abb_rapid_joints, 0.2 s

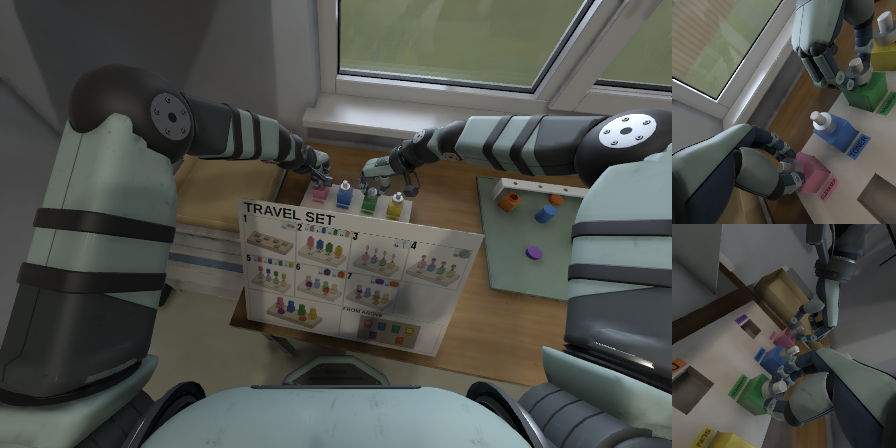R joints 113 23 37 83 8 -24 -79, 574 -96 854, 0 0 -100, 41 91 0, 17, tips 11 23 104, 20 54 106, 5 51 105, -9 34 53. L joints 121 -4 19 84 5 -2 -17, 610 41 855, 0 0 -100, -92 40 1, 18, tips 14 -24 104, 20 -53 105, 5 -56 105, -8 -34 52. Torso joints 680. Base. Head 0 57. Camera 124 -1 1399, 54 0 -84, 0 -100 0
T_ROB_R: MoveAbsJ [113.1,23.3,37.1,83.0,8.1,-24.0,-78.8], vmax, fine, tool0;
T_ROB_R: g_MoveTo 17.1;
T_ROB_R: Set_thumb [11.4,22.5,104.0];
T_ROB_R: Set_index [20.5,53.8,105.8];
T_ROB_R: Set_middle [5.4,50.6,104.8];
T_ROB_R: Set_ring [-8.8,34.0,53.0];
T_ROB_L: MoveAbsJ [121.4,-3.9,19.0,84.3,5.4,-1.7,-16.7], vmax, fine, tool0;
T_ROB_L: g_MoveTo 17.6;
T_ROB_L: Set_thumb [13.7,-24.1,104.3];
T_ROB_L: Set_index [19.8,-52.7,105.1];
T_ROB_L: Set_middle [5.2,-55.8,104.7];
T_ROB_L: Set_ring [-8.1,-34.0,51.6];
Set_torso [680.0];
Set_base [0.0,0.0,0.0];
Set_head [0.0,57.3];

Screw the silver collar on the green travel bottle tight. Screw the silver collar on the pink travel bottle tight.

T_ROB_R: MoveAbsJ [115.8,24.0,40.1,94.3,18.3,0.0,-55.2], vmax, fine, tool0;
T_ROB_R: g_MoveTo 2.4;
T_ROB_R: Set_thumb [14.4,32.5,102.0];
T_ROB_R: Set_index [18.5,45.9,103.5];
T_ROB_R: Set_middle [5.4,47.0,103.3];
T_ROB_R: Set_ring [-8.8,34.0,51.0];
T_ROB_L: MoveAbsJ [116.4,0.7,14.0,74.5,-14.7,-16.4,-40.9], vmax, fine, tool0;
T_ROB_L: g_MoveTo 2.2;
T_ROB_L: Set_thumb [12.9,-33.6,101.8];
T_ROB_L: Set_index [18.8,-46.7,103.2];
T_ROB_L: Set_middle [5.2,-50.8,103.2];
T_ROB_L: Set_ring [-8.1,-34.0,49.6];
Set_base [0.0,-0.2,0.0];
